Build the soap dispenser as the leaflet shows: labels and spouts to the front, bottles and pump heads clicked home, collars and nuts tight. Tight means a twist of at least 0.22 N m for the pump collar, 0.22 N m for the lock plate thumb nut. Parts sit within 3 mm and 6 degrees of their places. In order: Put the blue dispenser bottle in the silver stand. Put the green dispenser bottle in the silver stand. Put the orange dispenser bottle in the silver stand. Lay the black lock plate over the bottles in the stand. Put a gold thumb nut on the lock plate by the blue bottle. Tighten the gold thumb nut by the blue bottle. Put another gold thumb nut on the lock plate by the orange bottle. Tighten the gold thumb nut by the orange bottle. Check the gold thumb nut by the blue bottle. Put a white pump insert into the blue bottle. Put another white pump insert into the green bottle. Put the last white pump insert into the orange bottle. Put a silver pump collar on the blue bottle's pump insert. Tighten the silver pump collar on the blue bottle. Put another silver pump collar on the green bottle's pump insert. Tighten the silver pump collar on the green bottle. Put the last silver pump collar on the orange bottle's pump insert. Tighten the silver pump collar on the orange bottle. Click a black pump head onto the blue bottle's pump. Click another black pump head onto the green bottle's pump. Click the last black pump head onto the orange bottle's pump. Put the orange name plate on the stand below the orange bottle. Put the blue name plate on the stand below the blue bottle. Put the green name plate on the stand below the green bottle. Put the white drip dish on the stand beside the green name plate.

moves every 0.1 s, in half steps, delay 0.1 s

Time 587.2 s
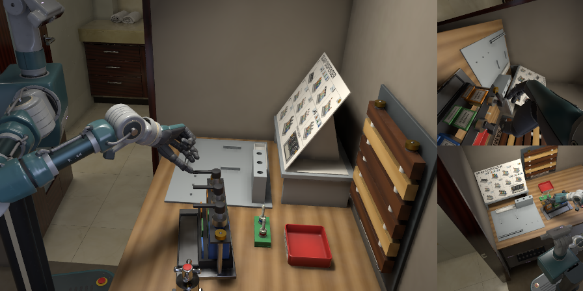C528 R487632474568572490513501599043t515518624i523576626m506575625r490541566l479539560e387615409

R533492571503530514500t500509500i500488500m500489500
R535494576506532515500t500510500i500494500m500494500
R539500581508534514500t500501499i500498499m500498499e604466542
R543508584508536516500t501505499i500495499m500496499r500500498l500500498e605462552
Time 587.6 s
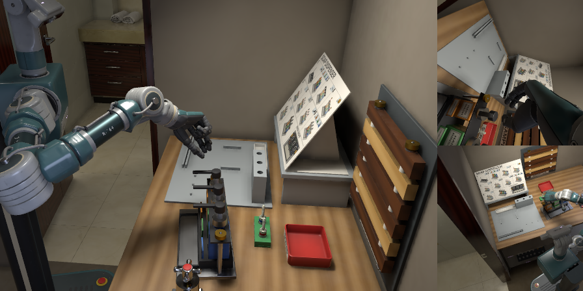C528 R496631491554581477538501592019t515529624i523564626m506563625r490541566l479539560e413607416

R548512593509540518500t500503500i500498500m500499500r500499500l500499500e610462565
R551518600512544519500t500504500i500498500m500499500l500500499e615468585
R554526608515546518500t500504499i500498499m500498499r499500498l500501498e610476597
R556528609516546515500t500499500i501500500m499500500r499500500l500500501e601484607
